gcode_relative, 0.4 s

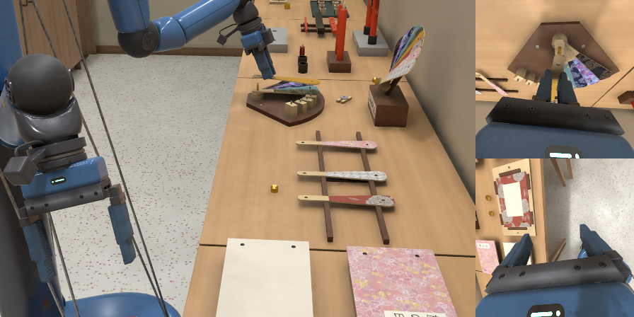R 355 -473 992, 31 -29 -91, -93 -30 -22, 94. L 384 521 910, 39 -2 -92, 5 100 0, 17. Base. Camera 679 -992 1435, -22 86 -46, 97 25 0

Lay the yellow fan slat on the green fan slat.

T2 G91 G1 X-0.6 Y-1.0 Z-21.7 A0.0 B0.0 C0.0 S0.0
